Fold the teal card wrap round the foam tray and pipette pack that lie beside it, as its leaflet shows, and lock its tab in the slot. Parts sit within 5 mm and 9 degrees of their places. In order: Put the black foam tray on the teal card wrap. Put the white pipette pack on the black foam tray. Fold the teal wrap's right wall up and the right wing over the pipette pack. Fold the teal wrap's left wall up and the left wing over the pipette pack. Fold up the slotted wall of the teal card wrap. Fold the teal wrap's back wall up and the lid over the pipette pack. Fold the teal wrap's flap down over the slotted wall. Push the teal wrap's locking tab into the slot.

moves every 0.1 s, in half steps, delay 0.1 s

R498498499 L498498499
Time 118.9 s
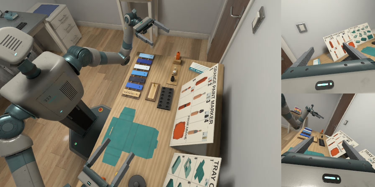C557 R463651285553507584582470451128e363702222 L515642436568507427427507432128e439716476

R498494499 L498492499
R498482499e502484501 L498480499e500482500
R498462499e502466501 L496462499e500464500
R496444499e502448501 L496444499e502446501
R496430501e505436498 L496430501e505436504
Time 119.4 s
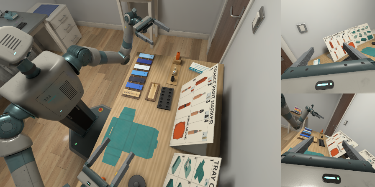C557 R463649285553507584582470451128e363700222 L515640436568507427427507432128e439714477

R496430501e505436498 L496430501e505434504
R498434499e503438499 L498434499e503438503
R498440499e502442501 L498440499e502442501
R498444499e501446503 L498442499e501444498
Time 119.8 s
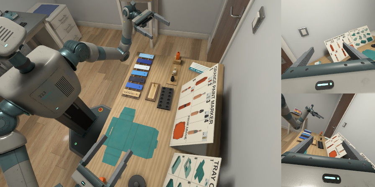C557 R463638285553507584582470451128e364690221 L515629436568507427427507432128e440704477

R496450499e497450503 L496448499e498450495
R496464499e496460505 L496462499e494462492
hold
hold
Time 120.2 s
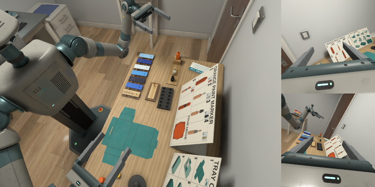C557 R463630285553507584582470451128e363681222 L515621436568507427427507432128e439694476

hold
hold
R497496501
hold
hold
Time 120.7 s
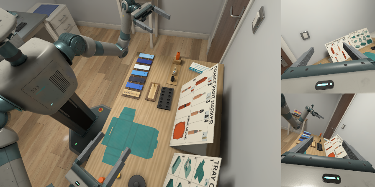C557 R463630285553507584582470451128e363681222 L515620436568507427427507432128e439694476

hold
L500498494
L504498489499502502500
L507498479499504504500
L512496470500506506500e520490498
L515496463500508506500e527486496
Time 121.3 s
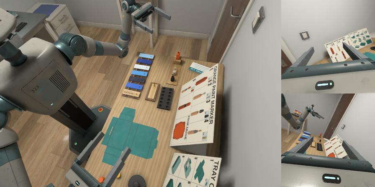C557 R463630285553507584582470451128e363681222 L516621434568508427426506433128e440694476

L518496453501508509500e532484494
L521498446501508511500e534482495
L523500438501510511500e536480493
L525502433502510513500e538478494
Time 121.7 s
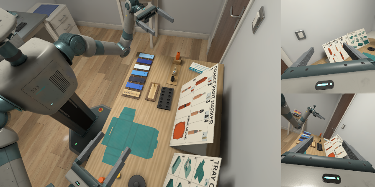C557 R463630285553507584582470451128e363680222 L519621428564511424423503436128e444692476

L525502426502512513500e541474493
L525504420503510516500e545468492
L525506414504510518500e547466493
L527510410506510519500e547462493
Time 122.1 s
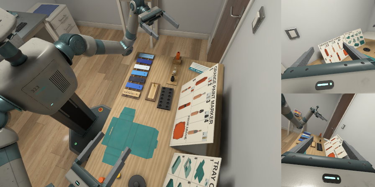C557 R463630285553507584582470451128e363680222 L524621417558516420420498441128e450688475

L525514407508510520500e549458493
L524520407510510520500e549456493
L521524408512508521500e549454493
L520528410514506522500
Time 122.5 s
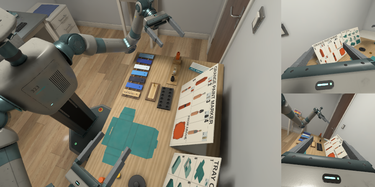C557 R463630285553507584582470451128e363681222 L529624400550527418417490446128e460679474

L520534412513504524500
L520540418515500524500e542448495
L518546422518498523500e539446497
L518552430520496522500e538442500
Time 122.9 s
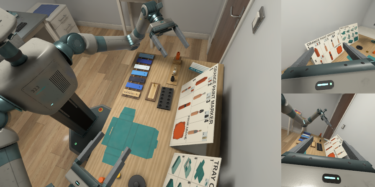C557 R463630285553507584582470451128e363681222 L532629388545538419417484446128e465674473

L517558438520494522500e537440498
L519564450522492522500e530444504
L518568460522490522500e528442503
L518572472523488520500e524444504
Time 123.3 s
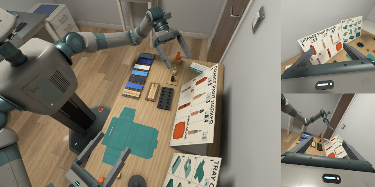C557 R463630285553507584582470451128e363680222 L536640376541554427421480441128e472662473

L518576483523486520500e521446505
L519578494523482519500e520444505
L521578507523480519500e513448511
L521578518524480517500e511448510
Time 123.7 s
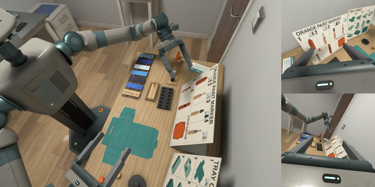C557 R463630285553507584582470451128e363681222 L539650373540566436428479434128e474655474

L520578528523478514500e509450510
L519578536523478514500e508454509
L519576544521476512500e505456510
L519572551520476511500e500462513
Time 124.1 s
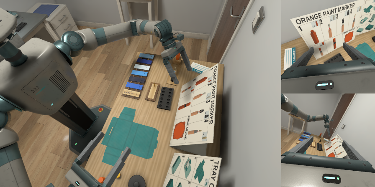C557 R463630285553507584582470451128e363681222 L543665377540578452439483422128e476645477

L517568556520476511500e501464511
L515564560518476510500e498468512
L513560561518478508500e499470510
L510556563517478506500e496474511
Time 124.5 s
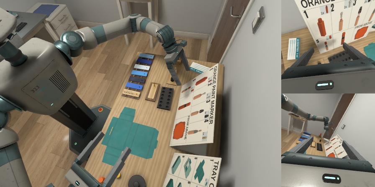C557 R463630285553507584582470451128e363681222 L546675385540584464449488415128e475641479

L508550562515480505500e497474509
L507546560513480505500e494478513
L506540557511482504500e495484509
L503536552511484504500e495486509
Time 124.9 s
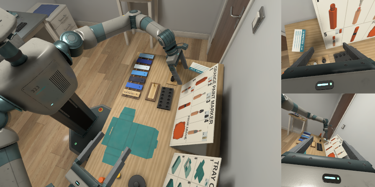C557 R463630285553507584582470451128e363681222 L548684395541588476460494409128e474636481

L503530547509486503500e499486504
L501524540508488503500e499486504
L499520534506490502500
L498514525506492502500
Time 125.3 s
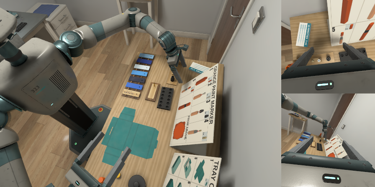C557 R463630285553507584582470451128e363681222 L549689402541590484468498405128e473634483

L498508518
L499504510
hold
hold
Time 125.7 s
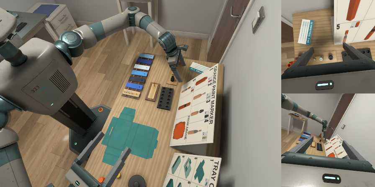C557 R463630285553507584582470451128e363681222 L549692406541591488471500404128e472633484

hold
L498496499
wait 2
L496494499
hold
L496494499
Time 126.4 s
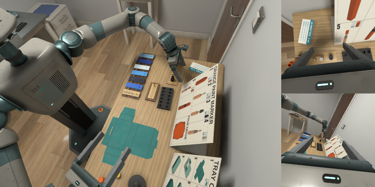C557 R463630285553507584582470451128e363681222 L549692406541591488471500404128e472633484

hold
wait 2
B499502499
B496508496
B492518491
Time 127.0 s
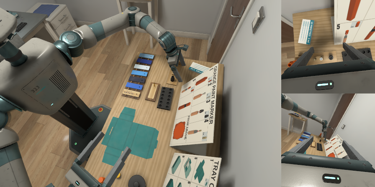C557 R463630285553507584582470451128e363681222 L549691406541591488471500404128e472633484

B487528487
B483537483
B480544479
B477551475
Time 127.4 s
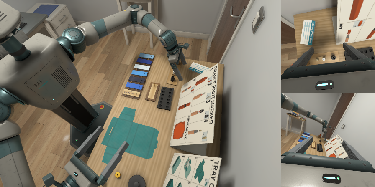C557 R461630292556507583580470448128e359681233 L551691410540591487468500405128e477633491

B474557472
B473562470
B472565469
B471566468
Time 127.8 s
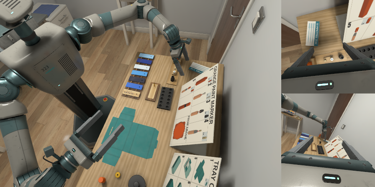C557 R456629311563507577575470441128e349681265 L557691421539591483460500409128e492633509

B470566468
B471565469
B473562470
B475557472
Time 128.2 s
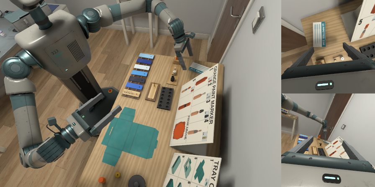C557 R454630328569507572570470436128e344681287 L563691430537591480452500412128e504633521

B477551475
B480544479
B484536482
B488527487
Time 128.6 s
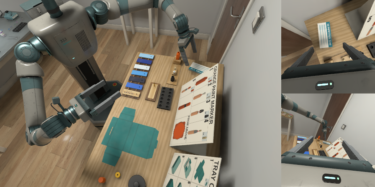C557 R454630344574507567565470431128e341681311 L569692438536591477446500416128e517633533

B492517491
L496496499 B496508496
hold
hold
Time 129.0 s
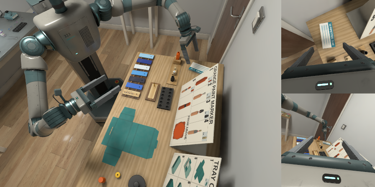C557 R454630350576507564563470429128e339681320 L572692440535591476444500417128e522633537

hold
hold
hold
hold
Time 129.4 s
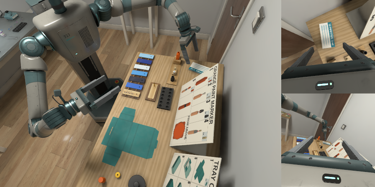C557 R454630350576507565563470429128e340681320 L572691440535591476444500417128e522633537

hold
R516522508490496509500 L517508487500500500496
R540548518481492519495 L536518474500498500491
R568576530474488527500 L555528464
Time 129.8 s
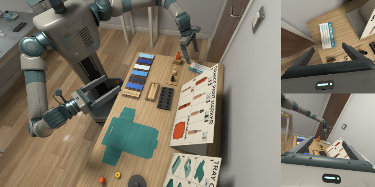C557 R455631351575510565565470430128e340680320 L573692440535591476444500417119e522633537

R588594534470486532492 L562532460
R597604537470486532500 L557538464
R598606540469488534496 L546542471
R598606540468488531500 L527534482
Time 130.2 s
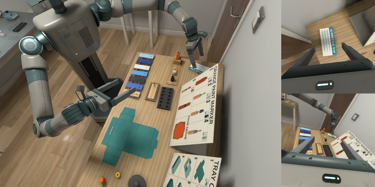C557 R471648357565534568576472441114e357673317 L583699433535591477445500417119e526638527

R598606540468488531496 L514520490
R599604538468488531500
R599604538467488533495
R600604536467488533500
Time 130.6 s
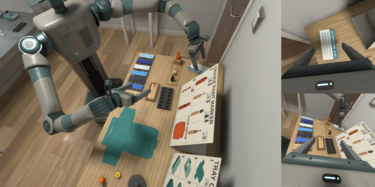C557 R485663362554553565583476450105e371668319 L585701432535591477445500417119e526640525

R600604536467488533500
R598604534468488531500
R598604534468488531500
R597604533468488531500
